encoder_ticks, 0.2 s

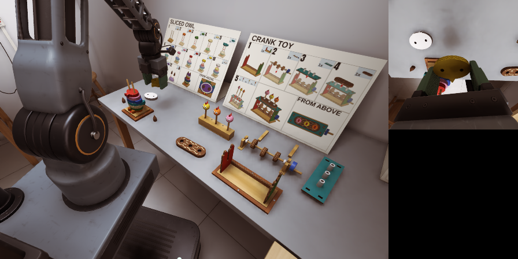R joints -5 23 110 0 47 18, 483 34 872, 0 0 -100, -23 -97 0, 65. Torso joints 426. Base. Camera -122 -317 1227, 71 23 -67, 29 -96 -2
1995,2308,3305,2048,2579,2251,65,426,0,0,2048

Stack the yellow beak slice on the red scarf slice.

1953,2240,3319,2048,2634,2304,62,426,0,0,2048
